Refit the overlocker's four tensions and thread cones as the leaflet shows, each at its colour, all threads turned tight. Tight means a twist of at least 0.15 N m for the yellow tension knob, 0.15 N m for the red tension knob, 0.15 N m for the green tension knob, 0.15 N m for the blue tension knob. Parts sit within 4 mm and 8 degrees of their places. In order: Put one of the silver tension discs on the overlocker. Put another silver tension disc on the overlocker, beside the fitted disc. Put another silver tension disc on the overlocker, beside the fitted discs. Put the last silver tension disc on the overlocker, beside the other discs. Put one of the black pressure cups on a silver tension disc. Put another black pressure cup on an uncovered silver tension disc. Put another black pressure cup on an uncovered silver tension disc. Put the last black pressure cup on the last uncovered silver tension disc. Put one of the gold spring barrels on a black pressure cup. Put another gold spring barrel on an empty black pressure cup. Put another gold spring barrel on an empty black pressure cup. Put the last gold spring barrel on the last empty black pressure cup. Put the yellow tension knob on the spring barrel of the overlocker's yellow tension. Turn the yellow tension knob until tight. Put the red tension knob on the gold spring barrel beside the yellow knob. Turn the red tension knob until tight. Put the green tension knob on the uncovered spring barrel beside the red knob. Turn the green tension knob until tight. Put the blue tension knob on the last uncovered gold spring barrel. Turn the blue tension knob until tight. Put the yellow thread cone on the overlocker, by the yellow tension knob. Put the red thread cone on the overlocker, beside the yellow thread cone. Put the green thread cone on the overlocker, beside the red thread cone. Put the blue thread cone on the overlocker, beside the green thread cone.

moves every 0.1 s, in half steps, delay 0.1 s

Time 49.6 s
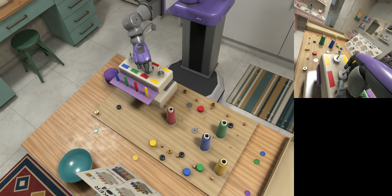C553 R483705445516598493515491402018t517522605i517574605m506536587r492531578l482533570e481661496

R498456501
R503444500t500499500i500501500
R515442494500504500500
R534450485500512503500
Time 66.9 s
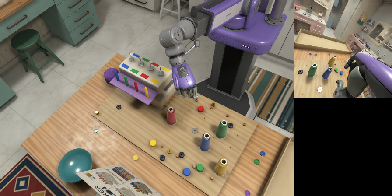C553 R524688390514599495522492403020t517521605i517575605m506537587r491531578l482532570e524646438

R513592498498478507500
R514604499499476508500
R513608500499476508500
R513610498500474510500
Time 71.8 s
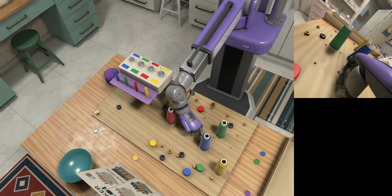C553 R530754384504600495557494418005t517529604i518565604m507532575r492528568l483530559e525699428

Rt501506498i501496499m500500498r500500497l500501500
R501502502m500500497r500500497l500500499
hold
R503500500m500500497r500500497l501500499
hold
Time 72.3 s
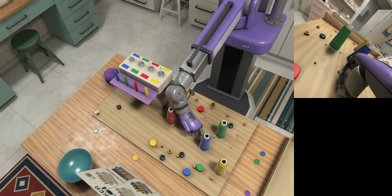C553 R529754384504600495557494418004t517529604i518565604m507532571r492529566l483531557e525699428

hold
R501498502
R501496502
R501492502
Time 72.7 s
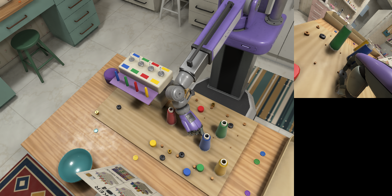C553 R530754384504600495557494418004t517530604i518566605m507532570r492529565l484531557e525699428

R501484502
R500472503i500494497r500500497
R500460503
R498446507
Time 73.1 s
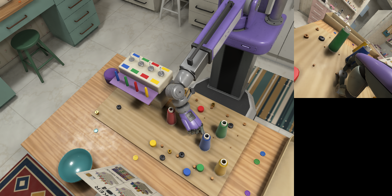C553 R529749384504600495557494418004t518530604i518565605m507532570r492528564l484531557e525695428

R494434512500504500500
R486420518500508500500
R478408527502510499500
R469402538500514497500
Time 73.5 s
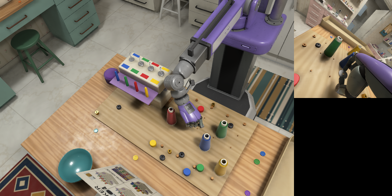C553 R527733387503600495554494416004t518530604i518565605m507532570r492528564l484531556e524682432

R461402549500520497500
R455402556502524496500
R449406563501528494500
R445414566501530494500
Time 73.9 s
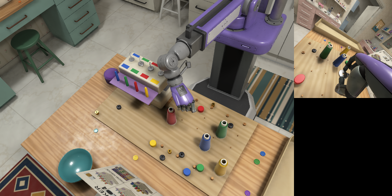C553 R518714398505600495540493409004t518530604i518565605m507532570r492528564l484531556e520667443

R441418571501532494500
R437424572502534496500
R433428577502536496500
R429434578501538494500
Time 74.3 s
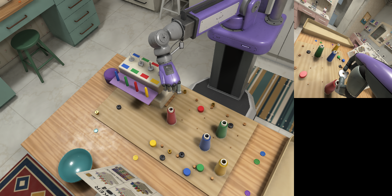C553 R508700410507600494521493402004t518530604i518565605m507532570r492528564l484531556e516657454

R428440581499540496500
R425452581499542496500
R425462583500544497500
R423470585500544497500
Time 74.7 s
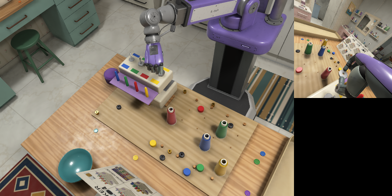C553 R492688428509599491489492401004t518530604i518565605m507532570r492528564l484531556e509647473

R423476585500544497500
R422484586498542497500t499504498i501494497
R420492587498542497500
R420498590499542498500
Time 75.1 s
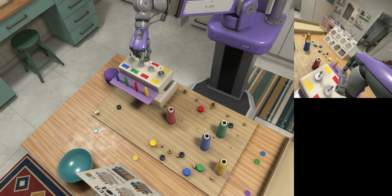C553 R476684445508599487461491408004t518530604i518565605m507532570r492528564l484531556e504644487

R420504590499544498500
R428514584499540498500
R441522569499532498500
R460530547500520500500
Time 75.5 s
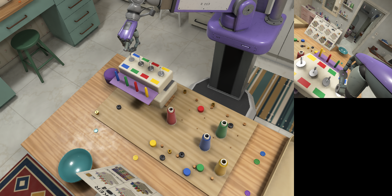C553 R462686460506598483438491422004t518530604i518565605m507532570r492528564l484531556e498646499

R481532524501510502500
R494528509501504502500
R501518502
hold
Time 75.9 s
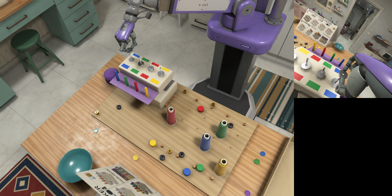C553 R459692463506598483435491425004t518530604i518565605m507532570r492528564l484531556e497650501

R503502500
hold
hold
hold
hold
R503500500
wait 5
R504506502
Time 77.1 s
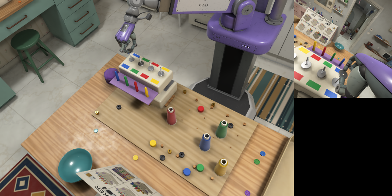C553 R459692463505598483435491425004t518530604i518565605m507532570r492528564l484531556e497651501

R504514502
R504514502
R501510502
R501508502
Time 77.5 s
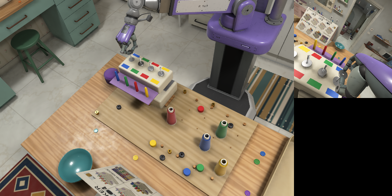C553 R460695463505598483435491425004t518530604i518565605m507532570r492528564l484531556e498653501

R501508502
hold
hold
hold
R503516500
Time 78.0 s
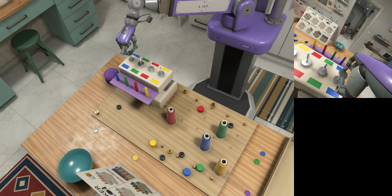C553 R460696463505598483435491425004t517530604i518565605m507532570r492528564l484531556e498654501

R503532500
R503542500
R504538502
R503528500
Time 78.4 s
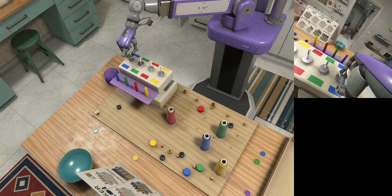C553 R460701463505598483435491425003t517530604i518565605m507532570r492528564l484531556e498658501

R503516500t499503500i501495498r500500499
R503508500t500501500i500498499l500500501
Rt500499500i500501500r499500500l500500499
Rr499500500l501500500
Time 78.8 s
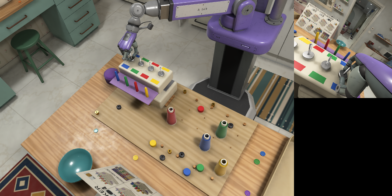C553 R460706463505598483435491425004t517530604i518565605m507532570r493528564l483531556e498662501

Ri500501500r500500499l501500500
Rt500498500i500502500r501500500l500500501
Rt500496500i499504500
Rt500493501i499507500m500501505r500500503l500500502
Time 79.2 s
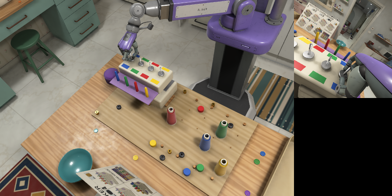C553 R460706463505598483435491425006t517529604i518567605m507532570r493528565l483531556e498662501

Rm500502509r499499505l500500508
Rm500503510r499502508l500499508
Rm500503509r499501506l499501507
Rm499502507r499501504l500500504
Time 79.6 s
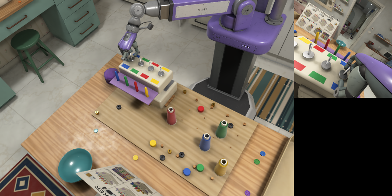C553 R460706463505598483435491425017t517522605i517573605m507534579r492529571l483530563e498662501

Rm500501503r500501503
Rm500501503r500501503l500501502
Rm500501502l500501502
Rr500501502l500501502
Rm500500502r500501502l500501504
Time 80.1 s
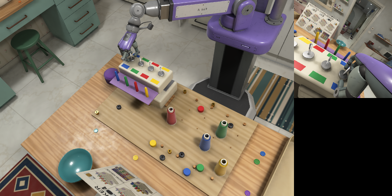C553 R460705463505598483435491425018t517522605i517574605m506536585r492531577l482532568e498662501

hold
R501492502
R501482502
R502464503l500500501
R504446502
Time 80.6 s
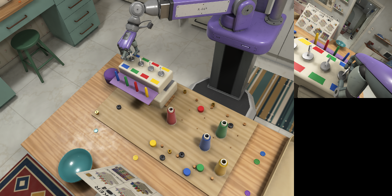C553 R459702463505598483435491425018t517522605i517574605m507536586r492531578l482532570e498659501

R509438488500504500500
R518442464501510502500
R528458434503518500500
R537474410503524500500
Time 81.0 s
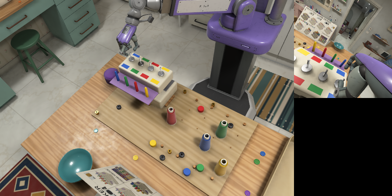C553 R462691457504599484430491429018t517522605i517574605m507536586r492531578l482532570e502650495

R543488393504528502500
R546500388504530502500
R543508388506530501500
R541516387506530501500
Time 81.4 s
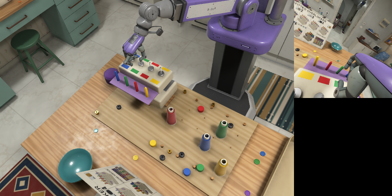C553 R470691435501599487417494444018t517522605i517574605m507536586r492531578l482532570e513649473

R539522389504532502500
R538526387503532500500
R535530389504532499500
R533536390504530499500
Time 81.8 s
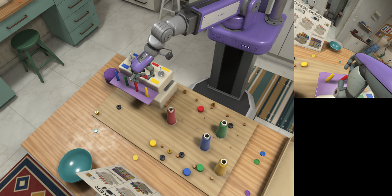C553 R477696412499600491407495464018t517522605i517574605m507536586r492531578l482532570e521652448

R531538392504530499500
R530540393504530499500
R527542390504530499500
R527544392503530498500
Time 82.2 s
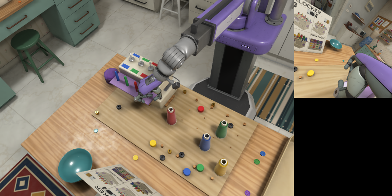C553 R482704390498600496401497484018t517522605i517574605m507536586r492531578l482532570e526657422

R525546394503528498500
R527550395503528498500
R526558401503526498500
R523568408502524499500
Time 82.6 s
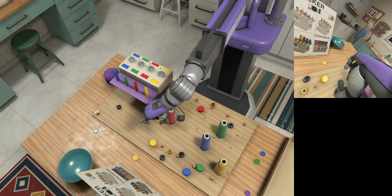C553 R487714369499600499400499504018t517522605i517574605m507536586r492531578l482532570e529665396

R520580420502520499500
R517590435502516499500
R509592456500512497500
R506584475
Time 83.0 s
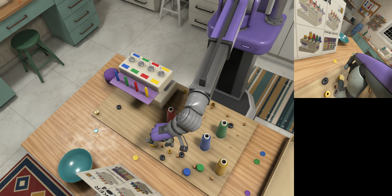C553 R490730356499600500401499515018t517522605i517574605m507536586r492531578l482532570e530676381

R503568490
R502548499
R500530503
R500516503
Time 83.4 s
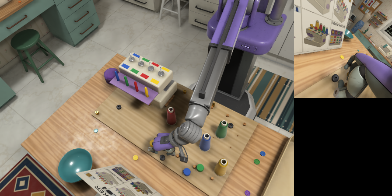C553 R491743353500600500401500516018t517522605i517574605m507536586r492531578l482532570e530689377

R500506503
hold
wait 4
R500498503
hold
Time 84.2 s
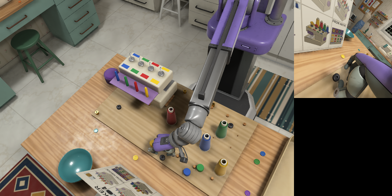C553 R490744354500600500401500516018t517522605i517574605m507536586r492531578l482532570e530690377

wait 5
R498518501
R498536501
R498544501500502500500
R500540503
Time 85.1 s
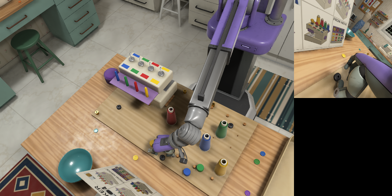C553 R490748353500600500401500516018t517522605i517574605m507536586r492531578l482532570e529695376

R500530503
R501518502
R501510502
R501506502
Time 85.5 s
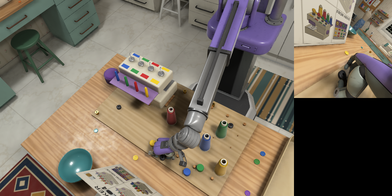C553 R490754353500600500401500517018t517522605i517574605m507536586r492531578l482532570e529699376

hold
Ri500499501
Rt500504499i500497501
Rt500505499i500496500
Ri500495500
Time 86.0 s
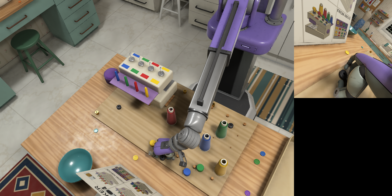C553 R490754353500600500401500517017t517523605i517573605m507536586r492531578l482532570e529699376

Rt501503500i501495500
Ri501495500
Rt500502500
Rt500502500i501495500
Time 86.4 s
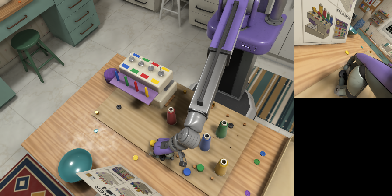C553 R490754353500600500401500517009t518528604i518568605m507536586r492531578l482532570e529699376

Rt500503500i501495500
Rt500501500i500498500
Rt500500499i500498499r500500499
Rt500503498i500496498m500498496r500499496l501499497
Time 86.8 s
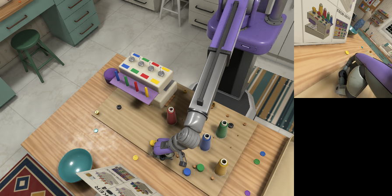C553 R490754354500600500401500517007t517529604i518566605m507536586r492531578l482532570e529699376

Rl502499496
Rt501505498i501495498m500498496r500499496
Ri501495498m500498496r500499496l502499496
Rm500498496r500499496l501499496
